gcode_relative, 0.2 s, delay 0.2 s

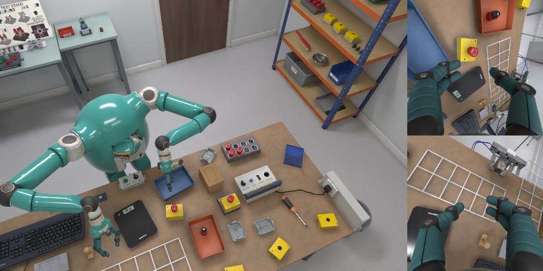R 499 -358 242, 56 -15 -82, 8 -97 24, 40, tips 0 -29 146, 12 28 147, -12 28 147. L 432 27 221, 43 -27 -86, 70 -50 51, 52, tips 0 35 145, 12 -34 146, -12 -34 147. Base. Camera 1026 -319 1564, -42 41 -81, 69 72 1

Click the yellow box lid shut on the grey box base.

M2
